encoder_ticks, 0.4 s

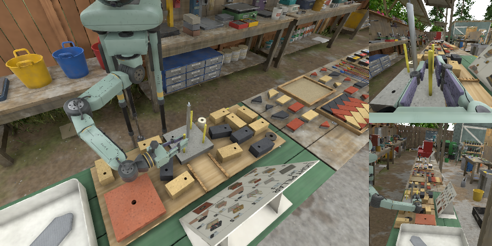R joints 39 88 -103 85 4 75 -104, 674 238 135, -50 87 1, 87 50 0, 23. Torso joints 617. Base. Camera 1145 189 715, -70 9 -70, 12 99 1
2494,3053,873,3010,2092,2899,865,23,617,0,0,2048

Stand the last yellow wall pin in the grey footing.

2508,3071,885,2967,2099,2958,885,23,621,0,0,2048
